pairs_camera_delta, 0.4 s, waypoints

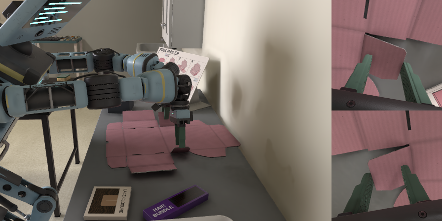R 52 116 1066, 3 100 7, -19 -6 98, 45. L -3 11 1342, -7 79 61, -18 -61 77, 45. Base. Camera 538, 2 -94 -35

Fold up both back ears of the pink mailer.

R: position x=+3 y=+27 z=-12 rotation rx=+15.1 ry=-1.2 rz=+2.8 grip=+7 | L: position x=-6 y=+14 z=+28 rotation rx=-15.0 ry=+0.9 rz=-2.4 grip=+7 | base forward=+0 left=+0 turn_left=+0.0
